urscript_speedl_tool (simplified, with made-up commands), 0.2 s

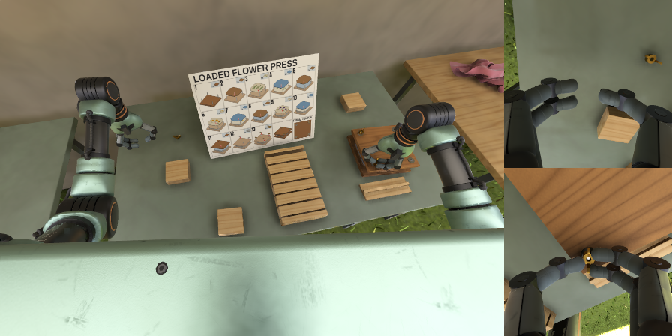R 425 617 326, -1 100 0, 93 0 -36, 5, tips 0 -12 130, 12 12 130, -12 7 130. L -391 610 406, 0 100 0, 93 0 38, 24, tips 0 21 130, 12 -20 131, -12 -20 131. Base. Camera 683, 0 89 45, 100 0 0

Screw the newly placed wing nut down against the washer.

right: speedl(in_tool([-0.001, 0.000, -0.001, 0.01, 0.00, 2.14]), a=5)
right: rq_move(255)
right: set_thumb([0.000, 0.000, 0.000])
right: set_index([0.000, 0.000, 0.000])
right: set_middle([0.000, 0.000, 0.000])
left: speedl(in_tool([0.000, 0.000, 0.000, 0.00, 0.00, 0.00]), a=5)
left: rq_move(207)
left: set_thumb([0.000, 0.000, 0.000])
left: set_index([0.000, 0.000, 0.000])
left: set_middle([0.000, 0.000, 0.000])
set_base([0.000, 0.000, 0.00])
